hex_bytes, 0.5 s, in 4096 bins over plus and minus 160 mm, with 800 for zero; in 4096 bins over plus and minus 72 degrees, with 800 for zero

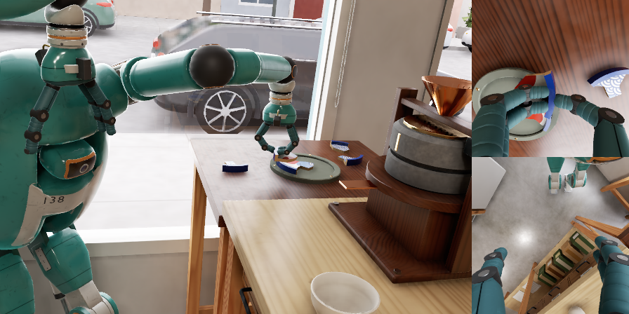R -252 267 739, 0 100 0, 57 0 82, 126, tips 0 -75 146, 12 74 147, -12 74 147. L 152 446 1214, 5 100 1, -97 4 22, 5, tips 0 13 129, 12 -9 130, -12 -9 130. Base. Camera 513, 3 36 93, 100 -9 0

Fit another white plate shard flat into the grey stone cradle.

8008008008008008000008008008008008008008008008001E37058B47CC83DCA5FFF800800800800800800800800800800800800
